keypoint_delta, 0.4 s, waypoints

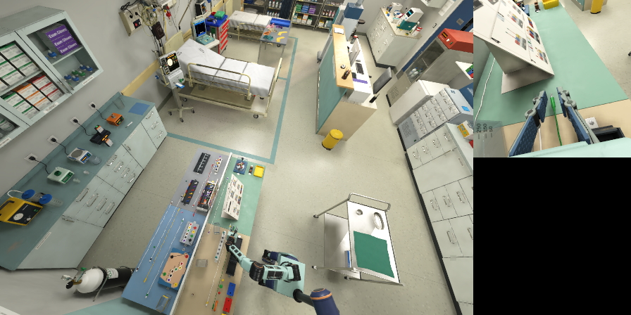R 70 1849 324, 18 72 67, 97 0 -26, 27. Base. Camera 2764, 4 84 54, 100 -5 0

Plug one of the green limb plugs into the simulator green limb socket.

R489548490508500497491500501 B500500500
